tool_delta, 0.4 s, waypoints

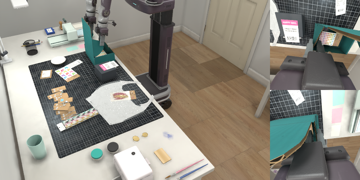R -339 826 1687, -14 99 -8, -50 0 86, 18. L -236 824 1502, -16 98 -7, -42 0 91, 17. Base. Camera 1011, 0 64 77, 100 0 0

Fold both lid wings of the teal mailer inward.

R500491500499500506499 L501509500501500493499 B500500500
